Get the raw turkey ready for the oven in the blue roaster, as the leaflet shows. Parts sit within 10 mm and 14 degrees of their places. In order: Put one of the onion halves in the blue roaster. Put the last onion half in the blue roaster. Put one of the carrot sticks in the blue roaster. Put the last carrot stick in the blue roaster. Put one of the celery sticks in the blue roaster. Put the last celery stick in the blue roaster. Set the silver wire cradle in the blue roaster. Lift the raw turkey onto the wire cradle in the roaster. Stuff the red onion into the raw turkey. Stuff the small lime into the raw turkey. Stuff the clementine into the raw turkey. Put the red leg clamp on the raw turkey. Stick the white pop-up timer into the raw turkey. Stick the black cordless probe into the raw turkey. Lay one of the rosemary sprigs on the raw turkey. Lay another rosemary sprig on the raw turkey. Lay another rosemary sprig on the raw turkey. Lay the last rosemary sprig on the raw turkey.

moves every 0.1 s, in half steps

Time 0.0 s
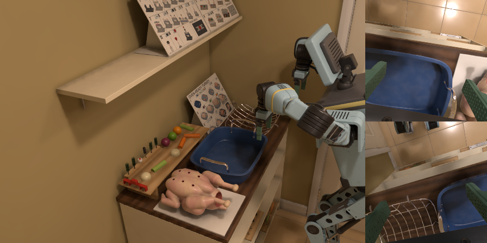C530 R636683621500600500446500416110e672646687 L580705565500600499446499416110e606650494

hold
B500501499
B500504496
B501509492
B502514488
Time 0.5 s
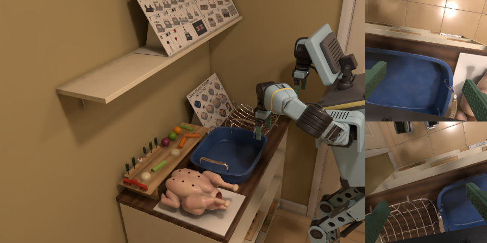C530 R636683620500600500445500416110e672646686 L579705566500600499445499417110e604650493

B502518484
B503521481
B503525477
B504528474
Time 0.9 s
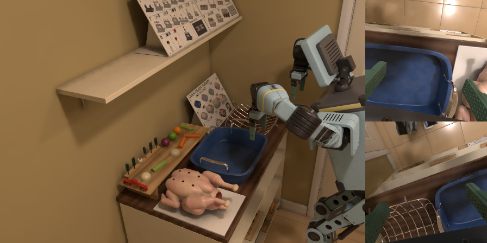C530 R632683617500600500440500420110e672646681 L572705566500600499440499420110e593650492

B504531472
B504533470
B505535468
B505537466
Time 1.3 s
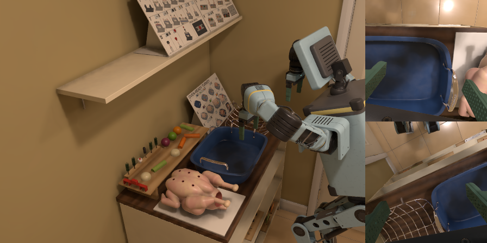C530 R625683612500600500434500425110e671646673 L561705567500600499433499425110e576650492

B505538465
B505538465
B506538466
B505537466
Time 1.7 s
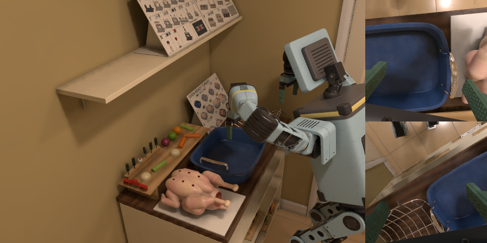C530 R617683608500600500426500433110e669646663 L549705569500600499426499433110e555650493

B505536467
B505535468
B504533470
B504530473
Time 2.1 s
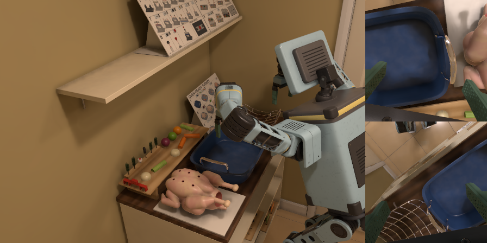C530 R609683605500600500420500440110e666646655 L537705573500600499420499440110e537650496

B504526476
B503523478
B502520482
B502516486
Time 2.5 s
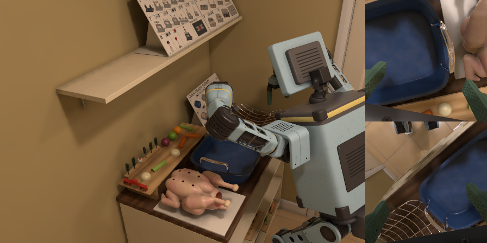C530 R604683603500600500416500446110e664646649 L530705576500600499416499446110e524650500

B501511490
B501507493
hold
hold
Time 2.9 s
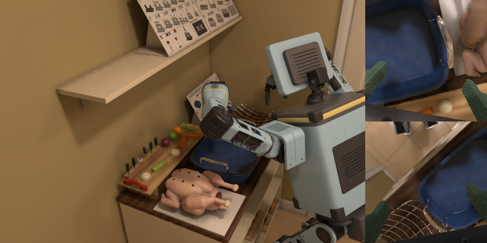C530 R602683602500600500415500447110e663646647 L528705577500600499415499448110e520650501

hold
hold
hold
hold
E505502
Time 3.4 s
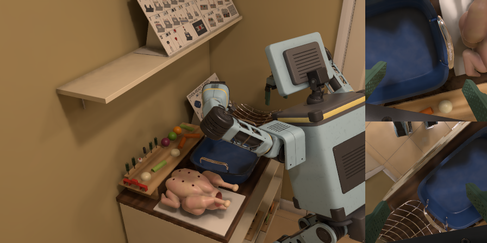C530 R602683602500600500415500447110e663646647 L528705577500600499415499447110e520650501

E518507
E529510
E527510
hold
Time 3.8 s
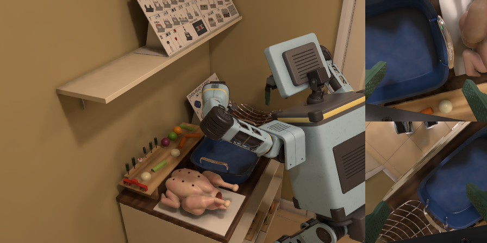C530 R602683602500600500415500447110e663646647 L528705577500600499415499447110e520650501

hold
hold
hold
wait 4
L497500498500498500500
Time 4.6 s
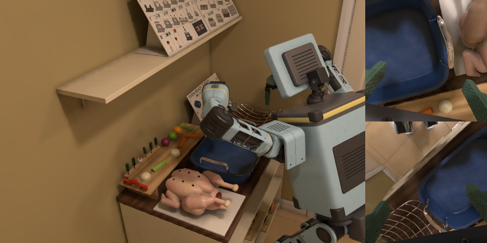C530 R602683602500600500415500447110e663646647 L528705577500600499415499447110e520650501

L494498495501496498500
L489498491503494500500
L486498489504494498500e501508483
L481498488504492498500e502510478
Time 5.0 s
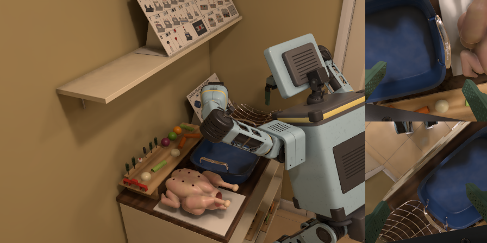C530 R602683602500600500415500447110e663646647 L526705575500600501417501444110e520651498

L478498486505490496500e500516474
L476500482505488496500e498522470
L475500480506486495500e497524468
L475504480506484495500e497530468
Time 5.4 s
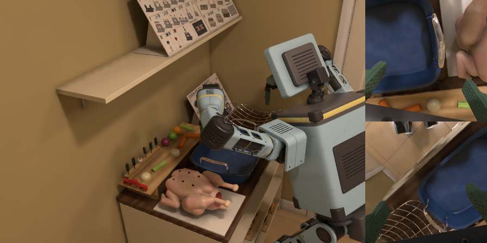C530 R602683602500600500415500447110e663646647 L521705572503600505422506438110e520656492

L474506478508484493500e497534468
L474508478509486492500e496540466
L475510480509486492500e495542468
L476516482507486491500e492548474
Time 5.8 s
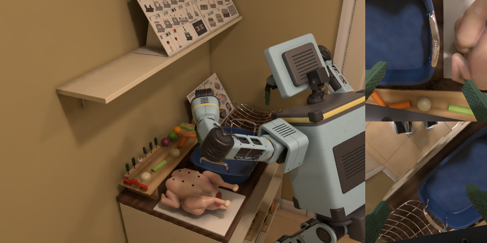C530 R602683602500600500415500447110e663646647 L516707567508599513430515430110e519664485

L478518486509488489500e491552475
L483520489508488486500
L486524495508490486500
L490528500508492486500e486562495
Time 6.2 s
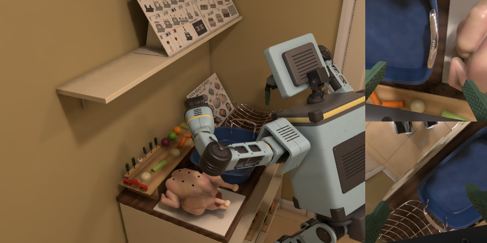C530 R602683602500600500415500447110e663646647 L512711565516597520438526426110e517676480

L494528508508496486500e485560503
L499528514505498486500e483560509
L504528521504500488500e478560521
L509528530504502488500e476556527
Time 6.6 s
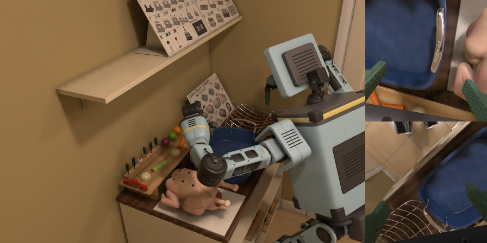C530 R602683602500600500415500447110e663646647 L511717568525593525443535426110e513690482

L515526537504504488500e478552538
L516522541502508491500e476546544
L520516546501510493500e477540553
L523512548499512494500e479526557
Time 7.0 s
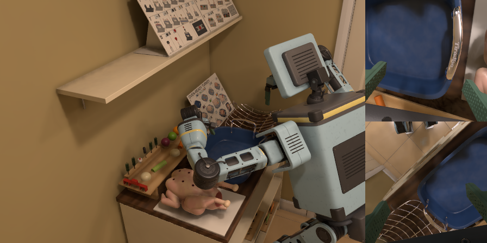C530 R602683602500600500415500447110e663645647 L515722577533591525442541430110e508699492

L527512549498512496500e480520558
L528506552497512500500e482512559
L529502551496514505500e484506563
L530496549495514506500e486496567
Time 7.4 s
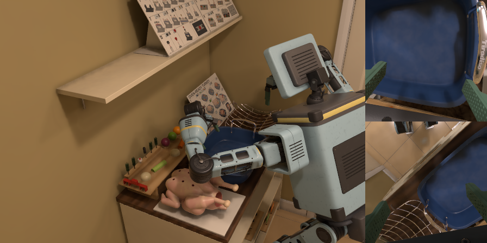C530 R602683602500600500415500447110e663646647 L521723588535591520435539435110e504702505

L530496546495514506500e489488563
L528494545495514509500e492482562
L526490541495512514500e495474559
L525490537493512515500e497470556
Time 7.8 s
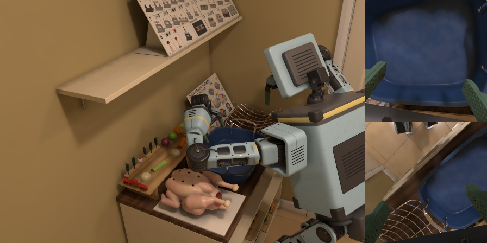C530 R602683602500600500415500447110e663646647 L527722597530595512426531440110e502699519

L523486533495510516500e499470553
L518486529495508516500e502466547
L516488525493508515500e504464544
L513484523495508516500e506462538
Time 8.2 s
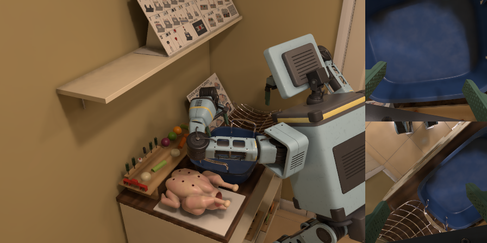C530 R602683602500600500415500447110e663646647 L530719603520598507420521444110e502691530

L511486519495506516500e507466533
L508488516496504515500e508466529
L506488515497504513500e507470523
L504488511497502513500e508470522
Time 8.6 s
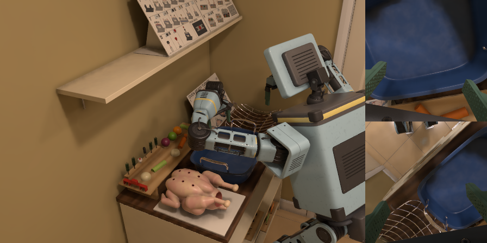C530 R602683603500600500415500447110e663646647 L533716607508600502416508447110e504684536

L504490508497502510500e507478521
L502490507498502509500e509480515
L502496504498502506500e505484509
L500494503499500504500
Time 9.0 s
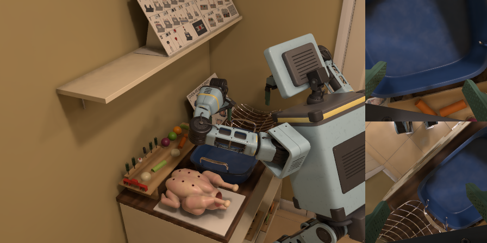C530 R602683602500600500415500447110e663646647 L533714609502600500415502448110e505680539

hold
hold
R499506507500504500500 L492500491500498500500
R499512514500512500500 L482500481502496501500
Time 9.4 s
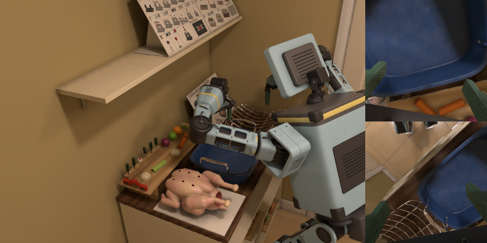C530 R602684603500600500414500448110e663646648 L533714608500600500415500447110e505679539

R498520526499520502500 L469500465502494501500
R497526536499526502500 L458498450502490501500
R498532544499532502500 L444498436502486501500
R497536549499536502500 L437498428500486503500
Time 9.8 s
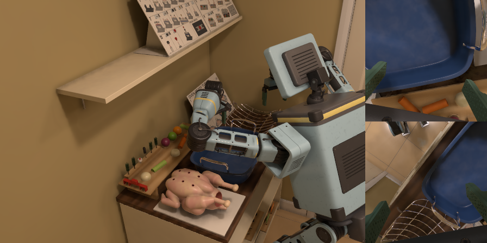C530 R601689610499600499406499465110e667649651 L524713598499600501419500441110e503682527

R498538552498538503500 L433498423500486503500
R498538552498538503500e528514519 L433498423500484503500
R498538552499538502500e525512517 L433498423502484501500
R498536552499538502500e521514516 L433496423503484502500
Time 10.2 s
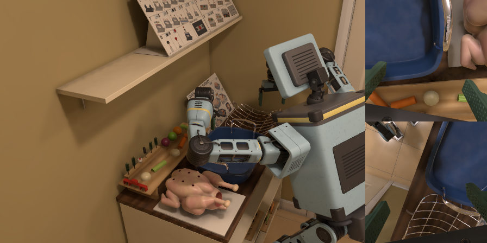C530 R601697621497600498400497493110e672652656 L510713582498600502426500433110e504686509

R496538550498538503500e521516516 L432496424502484504500
R497540553499538502500 L433498423500484503500
R497538553499538502500 L433496423500484503500
R497536553498538503500 L433498423502484504500
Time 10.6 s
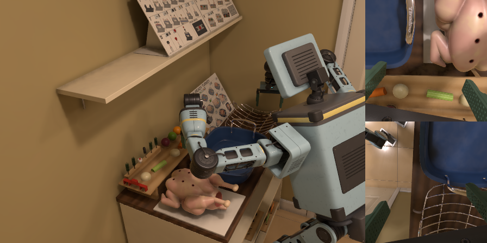C530 R600705633495600498402495521110e676656659 L495712565496600504435500424110e507691494

R498538552498538503500 L432498422502484504500
R498538552499538502500 L432498424500484503500
R498538552499538502500 L432498424500486503500
R497538553499538502500 L435498424500486503500
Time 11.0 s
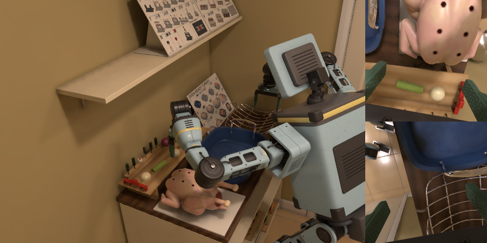C530 R599713644492600498413494548110e679660662 L481712549493600504444500417110e512694484

R497538553499538502500e509512507 L442498432503486502500
R498538552498538503500 L450498443500488503500
R498536552498538503500 L464498459500492503500
R498538552499538502500 L477498474500494503500
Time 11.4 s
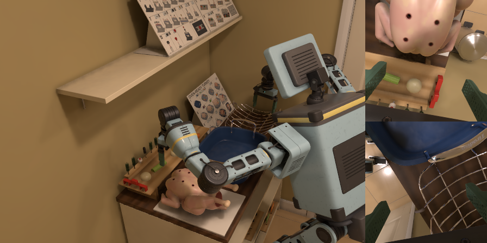C530 R598721655490600499430494571110e681664664 L470711536492600505451500413110e514695479

R497538553499538502500 L487500487
R497538553499538502500
R498538552498538503500 L500500500
R498540552499538502500
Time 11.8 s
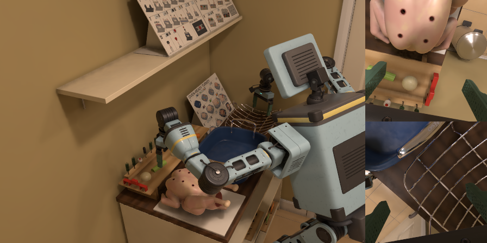C530 R597730666489599500453495588110e681668666 L469711534491599505452500412110e515696479

R497538553499538502500e495512504
R498538552499538502500
R498536552499538502500
R498538552499538502500
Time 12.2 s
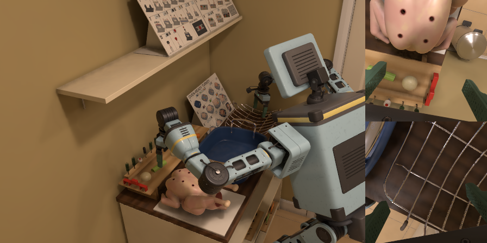C530 R597738678488599501480496598110e680672667 L469711534491599505452500412110e515695479

R497538553499538504500
R498538554499538504500
R499538553499538502500
R498538552499538502500
